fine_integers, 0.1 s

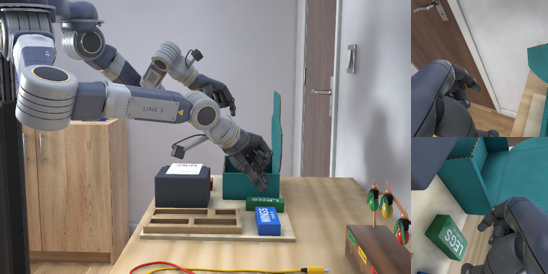R 600 -202 73, 62 -12 -78, 18 98 0, 33, tips 15 13 124, 15 80 125, 6 43 75, -10 40 66, -21 39 60. L 503 166 182, 33 -16 -93, -74 -66 -15, 40, tips 15 -9 125, 15 -84 125, 6 -44 75, -10 -40 66, -22 -39 60. Base. Camera 524 -1268 347, -5 99 -16, 100 5 0
60038,-20157,7296,2271,24527,-853,3337,1528,1348,12432,1514,8027,12518,612,4342,7478,-977,4026,6580,-2080,3929,5957,50322,16600,18215,27876,-13004,5864,3976,1520,-912,12451,1520,-8426,12542,600,-4350,7477,-980,-4020,6614,-2155,-3936,5991,0,0,0

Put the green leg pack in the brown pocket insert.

60188,-19875,6557,1968,24383,-816,3341,1527,1302,12429,1516,8046,12520,613,4391,7457,-1012,4036,6617,-2124,3937,5967,50335,16609,18220,27877,-13008,5874,3943,1524,-960,12395,1535,-8419,12543,648,-4327,7433,-983,-4021,6619,-2122,-3944,5948,-2,-11,0
